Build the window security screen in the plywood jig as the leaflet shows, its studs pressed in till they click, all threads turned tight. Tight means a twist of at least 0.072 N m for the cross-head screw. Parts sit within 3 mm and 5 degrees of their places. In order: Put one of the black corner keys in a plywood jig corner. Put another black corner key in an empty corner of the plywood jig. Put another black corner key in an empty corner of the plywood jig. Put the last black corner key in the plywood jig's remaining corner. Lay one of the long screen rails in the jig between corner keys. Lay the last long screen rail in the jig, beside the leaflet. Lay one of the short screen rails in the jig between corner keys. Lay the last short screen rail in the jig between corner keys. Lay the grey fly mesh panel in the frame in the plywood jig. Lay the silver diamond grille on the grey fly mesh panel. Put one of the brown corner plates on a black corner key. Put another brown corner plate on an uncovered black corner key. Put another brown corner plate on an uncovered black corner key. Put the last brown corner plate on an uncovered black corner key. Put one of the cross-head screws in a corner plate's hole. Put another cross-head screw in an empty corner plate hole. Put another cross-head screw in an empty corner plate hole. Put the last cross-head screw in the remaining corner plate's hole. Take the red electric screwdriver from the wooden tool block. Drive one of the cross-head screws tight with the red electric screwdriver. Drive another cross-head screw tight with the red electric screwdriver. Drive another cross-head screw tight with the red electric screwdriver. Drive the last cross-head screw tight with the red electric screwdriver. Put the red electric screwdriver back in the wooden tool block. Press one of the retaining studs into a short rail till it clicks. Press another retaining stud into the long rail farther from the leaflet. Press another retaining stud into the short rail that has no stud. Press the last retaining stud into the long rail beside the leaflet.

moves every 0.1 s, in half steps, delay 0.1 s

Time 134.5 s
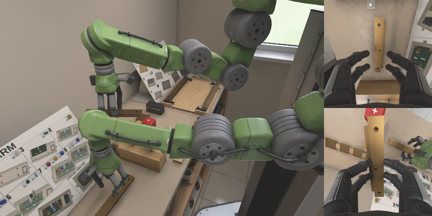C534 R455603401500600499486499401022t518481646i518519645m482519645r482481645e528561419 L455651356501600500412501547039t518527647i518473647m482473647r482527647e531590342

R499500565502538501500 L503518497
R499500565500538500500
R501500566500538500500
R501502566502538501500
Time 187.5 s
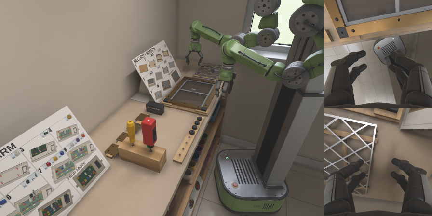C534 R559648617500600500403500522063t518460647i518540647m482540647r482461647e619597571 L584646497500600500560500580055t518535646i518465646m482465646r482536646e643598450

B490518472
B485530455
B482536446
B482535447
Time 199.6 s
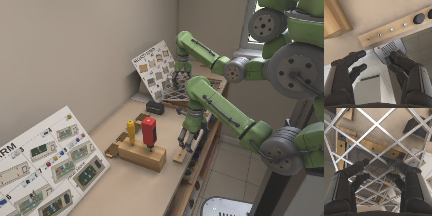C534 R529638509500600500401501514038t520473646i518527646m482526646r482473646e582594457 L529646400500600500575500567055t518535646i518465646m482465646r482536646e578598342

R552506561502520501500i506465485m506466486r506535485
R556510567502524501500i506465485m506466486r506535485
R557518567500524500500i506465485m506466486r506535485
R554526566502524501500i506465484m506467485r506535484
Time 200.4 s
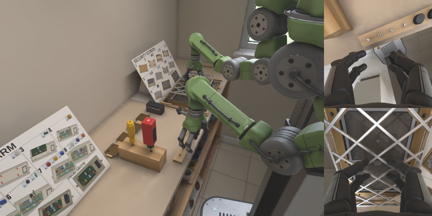C534 R548649534500600499409501542038t520473646i518527646m482526646r482473646e584598467 L529646400500600500575500567055t518535646i518465646m482465646r482536646e578598342

R504520500i506465484m506467485r506535484
Ri506465484m506467485r506535484
R502498496i506465485m506467486r506535485
Ri506465485m507467486r506535485
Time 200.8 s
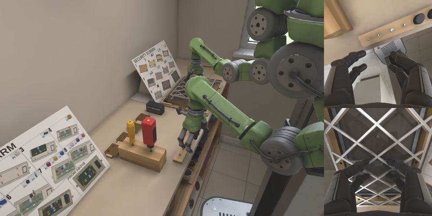C534 R549654535501600500410501543038t520473646i518527646m482526646r482473646e584600467 L529646400500600500575500567055t518535646i518465646m482465646r482536646e578598342

Ri507465485m507467486r506535485
Ri507465484m507467485r507535484
Ri507465484m507467485r507535484
Ri507465485m507467486r507535485
Ri507465485m507467486r507535485
Ri507465485m507467486r507535485
Ri507465484m507467485r507535484
Ri507465484m507467485r507535484
Ri507465484m507467485r507535484
Ri507465485m507467486r507535485
Ri507465485m507467486r507535484
R500502496499500502500i507465485m507467486r507535484
R498510495499500508500i507465484m507467485r507535484
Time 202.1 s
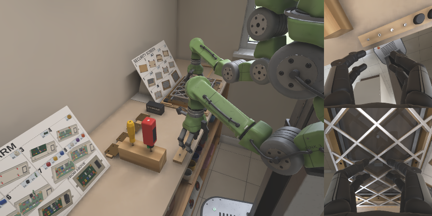C534 R548655535499600500410500543038t520473646i518527646m482526646r482473645e584600467 L529646400500600500575500567055t518535646i518465646m482465646r482536646e578598342

R498516495500502511500i507465484m507467485r507535484
R501516498i507465484m508467485r507535484
R501514498500500504500i508465485m508467486r507535484
R501508498i508465485m508467486r508535484
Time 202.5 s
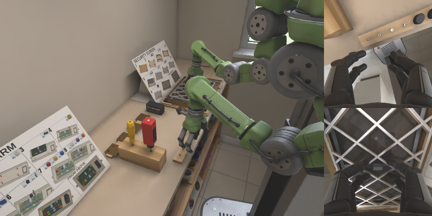C534 R548658535495600499410496543038t520473646i518527646m482526646r482473645e585602466 L529646400500600500575500567055t518535646i518465646m482465646r482536646e578598342

R502504496i508465485m508467486r508535484
R502500496i508465484m508467485r508535484
R502498496i508465484m508467485r508535484
R505496498i508465485m508467486r508535484
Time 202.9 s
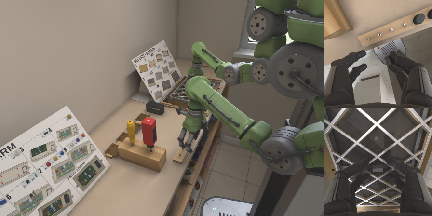C534 R548659535494600499410495543038t520473646i518527646m482526646r482473645e585603466 L529646400500600500575500567055t518535646i518465646m482465646r482536646e578598342

R509496500i508465485m508467486r508535484
R508496501i508465485m508467486r508535484
R506498501501500498500i508465485m508467486r508535484
R505500498500500496500i508465484m508467485r508535484
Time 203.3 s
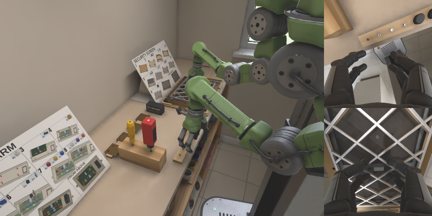C534 R549659535495600499410495543038t520473646i518528646m482526646r482473645e586603466 L529646400500600500575500567055t518535646i518465646m482465646r482536646e578598342

R505500498500500496500i508465484m508467485r508535484
R505500498500500496500i508465484m508467485r508535484
R503502497502500495500i508465484m508467485r508535484
R503502497502500495500i508465484m508467485r508535484
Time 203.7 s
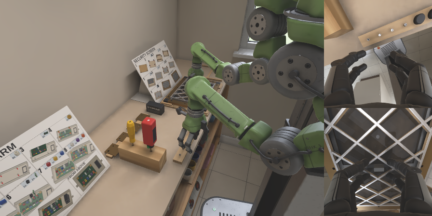C534 R549660535498600500410498543038t520473646i518528646m482526646r482473645e585603466 L529646400500600500575500567055t518535646i518465646m482465646r482536646e578598342

R503500497i508465484m509467485r508535484
R501500498i509465484m509466485r508535484
R501500498501500498500i509465484m509467485r508535484
Rt497524490i509465485m509467486r508535484
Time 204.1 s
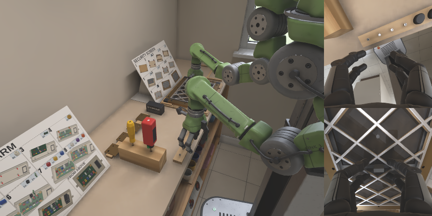C534 R549661535499600500410499543038t520473646i518527646m482526646r482473645e584603466 L529646400500600500575500567055t518535646i518465646m482465646r482536646e578598342

Ri509465485m509467486r508535484
Ri509465484m509467485r509535484
Ri509465485m509467486r509535485
R503502497t499514496i503479494m503480494r503521494
Rt500501500i501498500m501498500r501502500
Rt500499500i500501500m500501500r500499500
R501502498t499498500i500501500m500501500r500499500
Rt499498500i500501500m500501500r500498500
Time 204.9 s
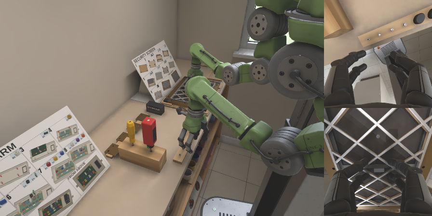C534 R549661535500600500410499543044t520470646i518530646m482529646r482471646e584603466 L529646400500600500575500567055t518535646i518465646m482465646r482536646e578598342

Rt499498500i500502500m500502500r500498500
Rt499492500i500508500m500509500r500491500
Rt499489500i500511500m500513500r500488500
Rt499489500i500512500m500514500r500487500
Rt499496501i500510501m500511501r500489501
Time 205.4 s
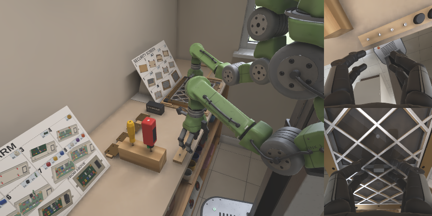C534 R549661535500600500410499543060t519461646i518537646m482537646r482463646e584603466 L529646400500600500575500567055t518535646i518465646m482465646r482536646e578598342

Rm500507500r500492501
R502502496t500502500m500504500
Rm500499500r500497501
Ri500501500m500495500r500499501
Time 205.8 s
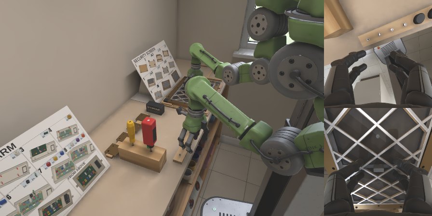C534 R549661535500600500410499543068t518460646i518544647m482546646r482456646e584603466 L529646400500600500575500567055t518535646i518465646m482465646r482536646e578598342

Ri500499500r500500501
Rm500496500r500501501
Ri500498500
Ri500497500r500502500
Ri500497500r500503500
Ri500496500
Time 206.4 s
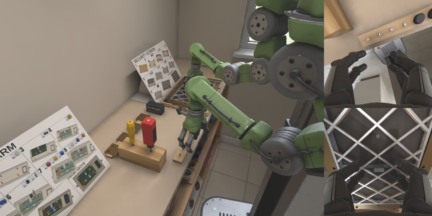C534 R549661535500600500410500543065t518460646i518542647m482541646r482457647e584603466 L529646400500600500575500567055t518535646i518465646m482465646r482536646e578598342

Rr500504500
Ri500496500
Rr500505500
R501498498r500505500 L494494504
R501486498r500505500 L477484516500496500500e480502524
R501470498500502500500t500504500i500496500m500495500r500504500 L460474530500494500500e463504543
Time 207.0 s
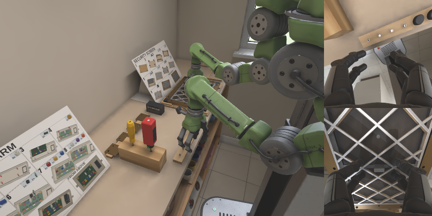C534 R549659535500600500410500543063t518460646i518539647m482541646r482461647e584602466 L527645401500600500574500568055t518535646i518465646m482465646r482536646e576598344

R501458498500504500500t500503500i500495500r500504500e500492500 L446464542500492500500e451490555
R501458498500512500500t500512498i500483497m500483497r500516497 L437462548500492500500
R501468498498522499500t500501500i500499500m500499500r500501500 L431462552502490501500
R501478498498530499500t500499501m500502501 L429464551502488501500
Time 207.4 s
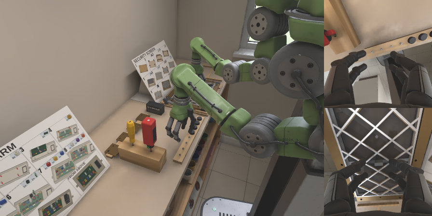C534 R549652535500600500414500551044t518468645i518528645m482530645r482471645e584600467 L513638412501600499569500572055t518535646i518465646m482465646r482536646e564595357

R501482498500536500500i500508501 L426468552501488503500
R502484496500538500500 L423472549501490503500
R502486496500536500500m500501500 L420474541501490503500
R501490498500536500500e499496502 L416478535502490501500e434468549
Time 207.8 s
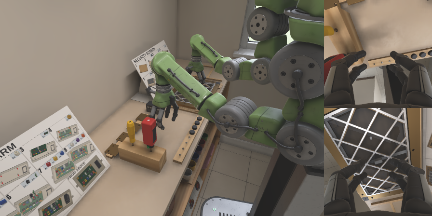C534 R549649535500600500431500573056t518464647i518536646m482536647r482464647e584597467 L496631422501600499563500578055t518535646i518465646m482465646r482536646e549589371

R503490499500536500500 L412482530502488501500e433468547
R503490499500534500500 L410486530503490503500e432472544
R502492496500532500500e500480500 L409488527503492503500e464490521
R502494496499526502500 L410498519503492503500e431480537
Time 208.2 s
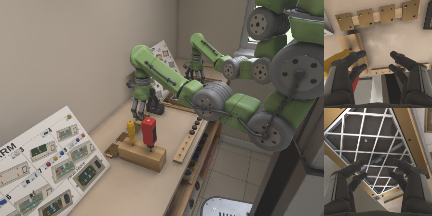C534 R549647535500600500452500588056t518464647i518536646m482536647r482464647e584595467 L477629429501600499557500582055t518535646i518465646m482465646r482536646e534582380

R502492496499518502500 L412510504
R502494496500510500500 L421524486501494503500
L430540466503492503500
L437552450503490503500
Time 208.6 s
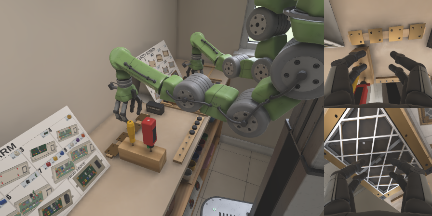C534 R549646535500600500461500592056t518464647i518536646m482536647r482464647e584594466 L457635426501600499552500585055t518535646i518465646m482465646r482536646e521579383

R503498497500500500500 L443560446501488503500
L447562448501488503500
L451560454501490503500
L460552462501492503500
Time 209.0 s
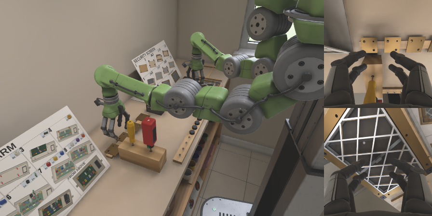C534 R549646535500600500461500592056t518464647i518536646m482536647r482464647e584594467 L447646417501600499546500589055t518535646i518465646m482465646r482536646e514581380

L477540474
R501498498 L490526484
L499512493
hold
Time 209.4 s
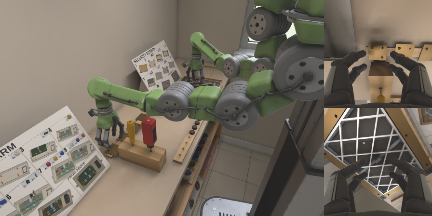C534 R549646535500600500461500592056t518464647i518536646m482536647r482464647e584594467 L443652413500600499544500590055t518535646i518465646m482465646r482536646e512582378

L503500497502498501500
hold
hold
hold
hold
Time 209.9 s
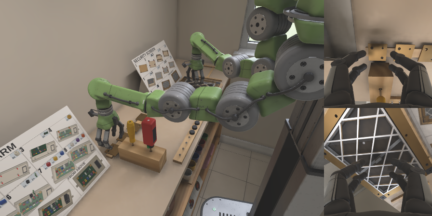C534 R549646535500600500461500592056t518464647i518536646m482536647r482464647e584594467 L443652413500600500543500590055t518535646i518465646m482465646r482536646e512583378

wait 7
L502496496
hold
hold
hold
L502522496
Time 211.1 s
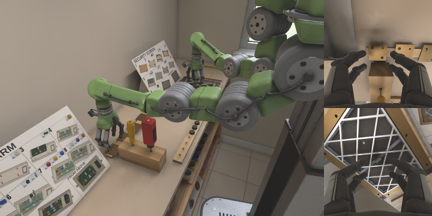C534 R549646535500600500461500592056t518464647i518536646m482536647r482464647e584594467 L443652413500600500543500590055t518535646i518465646m482465646r482536646e512583378

L502544495
L502544495
L502528496
L501518498
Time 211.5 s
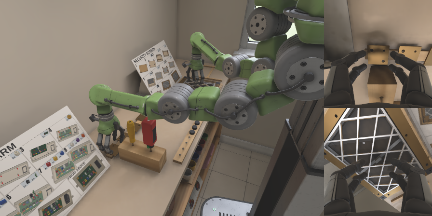C534 R549646535500600500461500592056t518464647i518536646m482536647r482464647e584594467 L443660413501600500543500590055t518535646i518465646m482465646r482536646e511584378

L501514498
L503510497
L503506497
hold
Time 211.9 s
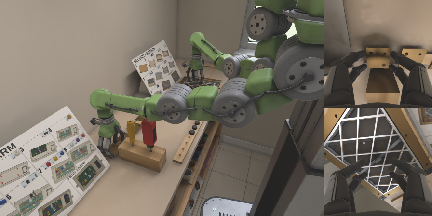C534 R549646535500600500461500592056t518464647i518536646m482536647r482464647e584594467 L443663413500600500543500590055t518535646i518465646m482465646r482536646e511585378

hold
Lt500498500i500502500m500502500r500497500
Lt500492500i500508500m500508500r500492500
Lt500489500i500512500m500512500r500488500
Lt500499500i500503500m500503500r500497500
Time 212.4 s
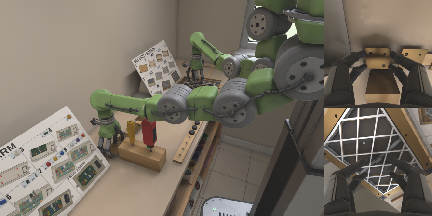C534 R549646535500600500461500592056t518464647i518536646m482536647r482464647e584594467 L443663413500600500543500590044t518529646i518469646m482469647r482531647e511585378

Lt500494499i500511498m500511498r500489498
L503506497t500494498i500511497m500511497r500488497
Lt500492499i500513497m500513497r500486497
Li500514497m500514497r500485497
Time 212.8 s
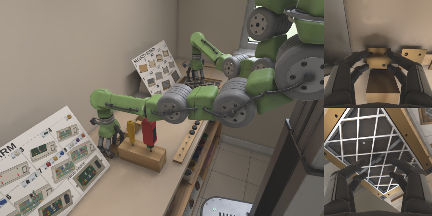C534 R549646535500600500461500592056t518464647i518536646m482536647r482464647e584594467 L443663413500600500543500590042t518528646i518470646m482470646r482531647e510584378

Lt500491498i500515496m500515496r500483496
R498498495 L504504495t500490497i500517495m500517495r500482495
R481498483500496500500 L504492495t500489497i500518495m500518495r500481495
R462496468500490500500 L503478497t500488497i500520495m500520495r500479495
R443494450500484500500 L501460498t500487496i500521494m500521494r500478494
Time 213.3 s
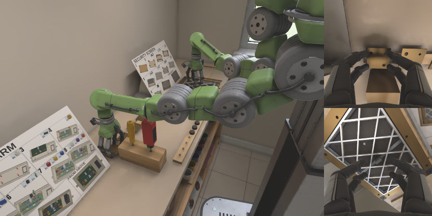C534 R546646533500600500459500591056t518464647i518536646m482536647r482464647e583593465 L443662413500600500543500590042t518528646i518470646m482470646r482531647e511585378

R429494438502480501500 L503448497t500486496i500522493m500522493r500476493
R422494430500478500500 L503432497500496500500t500485495i500523492m500524492r500475492
R418494428499478502500 L503420497500488500500i500524492r500474492
R417496430499478502500 L502412496498478499500
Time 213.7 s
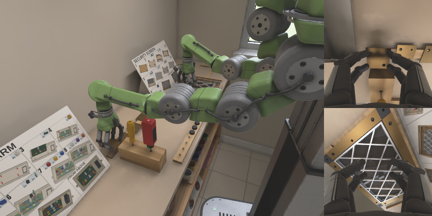C534 R530645520501600500445500584056t518464647i518536646m482536647r482464647e580593461 L443649413500600500541500591042t518528646i518470646m482470647r482531647e513582377

R416498429499478502500 L501410498498470499500
R415498431499478502500 L501420498500466500500
R416498429499476502500 L503432499501466498500
R416498429499476502500 L503442497499464497500
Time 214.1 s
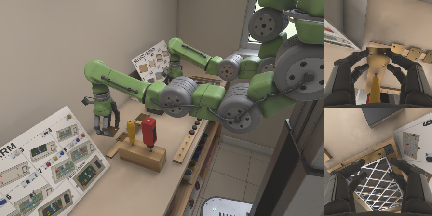C534 R512645505500600501432500573056t518464647i518536646m482536647r482464647e573591459 L443632413499600500520500598042t518528646i518470646m482470647r482531647e512576378

R416500429499478502500 L502448496498464499500
R416500429499478502500 L501454498500464500500
R417502430499478502500 L503456499500464500500
R417504430499478502500 L503462497501468498500
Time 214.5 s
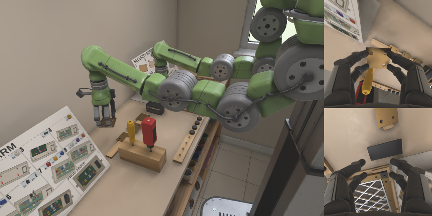C534 R493646489500600500420500561056t518464647i518536646m482536647r482464647e562590457 L443621413499600500493500600042t518528646i518470646m482470647r482531647e512571378

R419506431499478502500 L503466497501474498500
R426510436499480502500 L502472496498480499500
R436516447499482502500 L501476498498488499500
R458522466499488502500e463510494 L503486499500494500500e492486503
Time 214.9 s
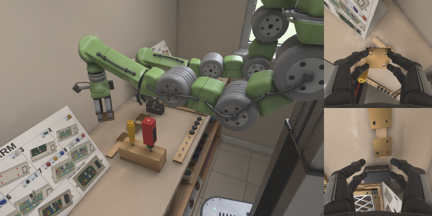C534 R476648475501600500412501548056t518464647i518536646m482536647r482464647e549587455 L443615413500600500475500597042t518528646i518470646m482470647r482531647e511568379

R481524483501494503500
R496516494
hold
L505498498
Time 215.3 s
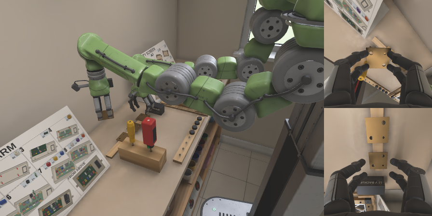C534 R471652472500600500410500544056t518464647i518536646m482536647r482464647e547590454 L443614413500600500473500596042t518528646i518470646m482470647r482531647e511567379

hold
hold
hold
hold
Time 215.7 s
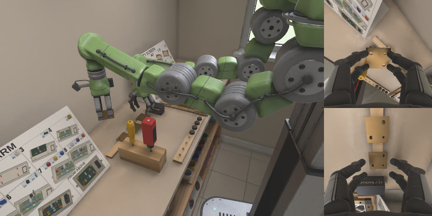C534 R471652472500600500410500544056t518464647i518536646m482536647r482464647e547590454 L443614413500600500474500596042t518528646i518470646m482470647r482531647e511567379

hold
hold
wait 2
R503520499e495496502
R504542500
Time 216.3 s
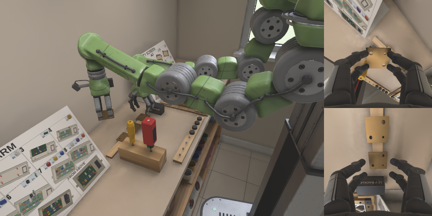C534 R471653472500600500410499544056t518464647i518536646m482536647r482464647e547589454 L443614413500600500474500596042t518528646i518470646m482470647r482531647e511567379

R504542500
R503528499
R501518498
R503514499
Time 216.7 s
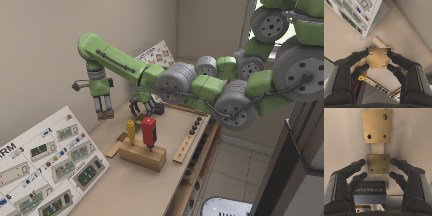C534 R472661472500600500410500544056t518464647i518536646m482536647r482464647e547592454 L443614413500600500474500596042t518528646i518470646m482470647r482531647e511567379

R501508498
R503506499
hold
R503500499
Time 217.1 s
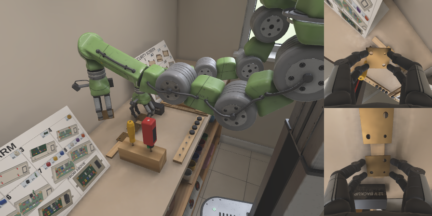C534 R472663472500600500410500544056t518464647i518536646m482536647r482464647e547592454 L443614413500600500474500596042t518528646i518470646m482470647r482531647e511567379

hold
Rt500506500i500495500m500494500r500506500
Rt500512500i500489500m500499500r500511500
Rt500506500i500500501r500508500
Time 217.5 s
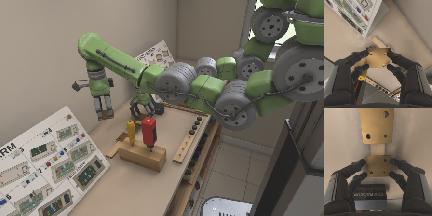C534 R472663472500600500410499544050t518467647i518534647m482535647r482467647e547592454 L443614413500600500474500596042t518528646i518470646m482470647r482531647e511567379

Rt500505498i500493498m500490498r500507498
Rt500506498i500489498m500485498r500510498
Rt500507498i500487497m500485497r500510497
Rt500506499i500487498m500486498r500512498
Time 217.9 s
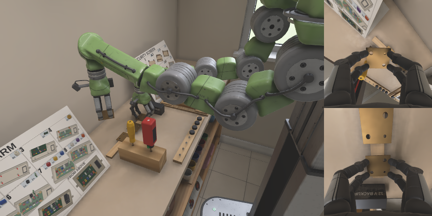C534 R471663472499600500410499544042t518473646i518531646m482531646r482470646e547592454 L443614413500600500474500596042t518528646i518470646m482470647r482531647e511567379

R505504498498500499500t500507498i500486497m500485497r500514497
Rt500509498i500485496m500484496r500515496
Ri500483496m500482496r500517496
R503498497t500511497i500482495m500481495r500518495e496488500 L503492499500496500500
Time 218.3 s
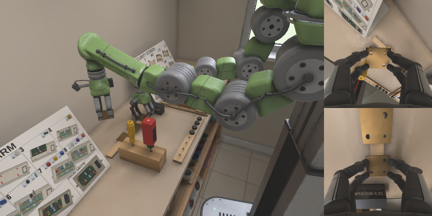C534 R471663472500600500410500544042t518473646i518530646m482531646r482470646e547592454 L443614413500600500474500596042t518528646i518470646m482470647r482531647e511567379

R503484497i500481495m500480495r500520495e496486500 L503478499500490500500
R503466499t500513496i500479494m500478494r500521494 L503472499500482500500
R504452500i500478493m500477493r500523493 L503476497500474500500
R515446507500504500500t500515496i500477493m500476493r500524493 L503478497500470500500
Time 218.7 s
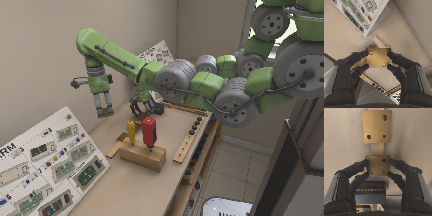C534 R472657472500600500410500544041t518472646i518530646m482530647r482470647e548589454 L443609413500600500461500592042t518528646i518470646m482470647r482531647e510564379

R535444520500512500500 L503480497500466500500
R555454538500520500500 L503484497500464500500
R572472550501528498500 L503488497500466500500
R582484557499532497500 L504490500500466500500
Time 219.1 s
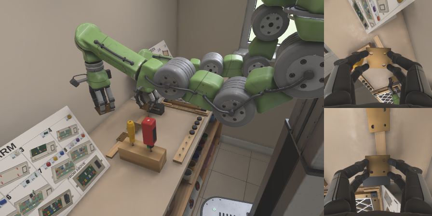C534 R482647479499600500417499556041t518472646i518530646m482530647r482470647e557587455 L443606413500600500439500579042t518528646i518470646m482470647r482531647e510563379

R587490561499532497500 L503488499500464500500
R588492562501534498500 L503488499500466500500
R588494562501534498500 L503492497500472500500
R588494562501534498500e546512505 L503494497500478500500e497498501
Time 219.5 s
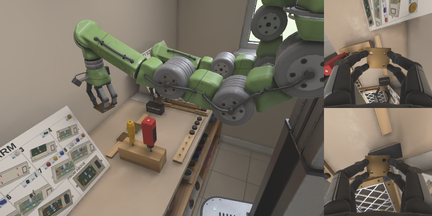C534 R500646493499600500433500574041t518472646i518530646m482530647r482470647e569588457 L443604413501600500421501562042t518528646i518470646m482470647r482531647e509563379

R588494562501534498500 L502494496499484502500
R588496562501534498500 L502494496500490500500
R590496563501534498500
R589496560501534498500
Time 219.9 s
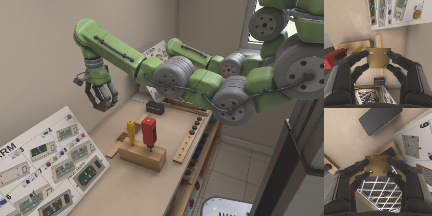C534 R519645507499600500454500589041t518472646i518530646m482530647r482470647e579589457 L443604413501600500416501555042t518528646i518470646m482470647r482531647e509563379

R588496562501534498500
R588498562501534498500
R587498559501534498500
R587498559501534498500
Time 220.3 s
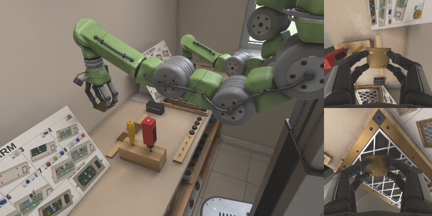C534 R538644521499600500478500598041t518472646i518530646m482530647r482470647e584589459 L443604413501600500417501555042t518528646i518470646m482470647r482531647e509563379

R588498562501534498500
R588498562503534499500
R587500561503534499500
R587502559501532498500
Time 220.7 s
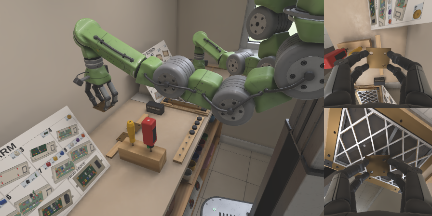C534 R556645534499600500504500600041t518472646i518530646m482530647r482470647e588588464 L443604413501600500417501555042t518528646i518470646m482470647r482531647e509563379

R587502559501532498500
R587502561503534499500
R587504561503534499500
R582506557500532500500
